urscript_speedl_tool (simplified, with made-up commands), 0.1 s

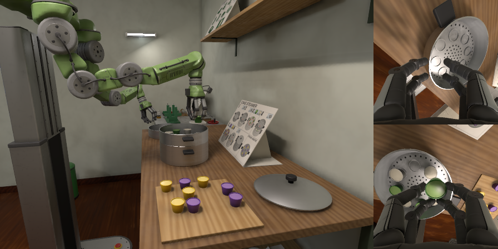R 41 179 999, 0 100 -1, 49 -1 -87, 34, tips 18 -25 146, 18 26 147, -18 8 147, -18 -8 147. L -267 299 1541, 39 91 -15, 85 -41 -32, 29, tips 18 23 146, 18 -23 146, -18 -23 146, -18 23 147. Base. Camera 1242, 0 21 98, 100 2 0

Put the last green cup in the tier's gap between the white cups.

right: speedl(in_tool([0.094, -0.184, 0.017, -0.01, 0.02, -0.08]), a=5)
right: rq_move(216)
right: set_thumb([0.000, 0.000, 0.000])
right: set_index([0.000, 0.000, 0.000])
right: set_middle([0.000, 0.000, 0.000])
right: set_ring([0.000, 0.000, 0.000])
left: speedl(in_tool([0.000, 0.000, 0.000, 0.00, 0.00, 0.00]), a=5)
left: rq_move(196)
left: set_thumb([0.000, 0.000, 0.000])
left: set_index([0.000, 0.000, 0.000])
left: set_middle([0.000, 0.000, 0.000])
left: set_ring([0.000, 0.000, 0.000])
set_base([0.000, 0.000, 0.00])
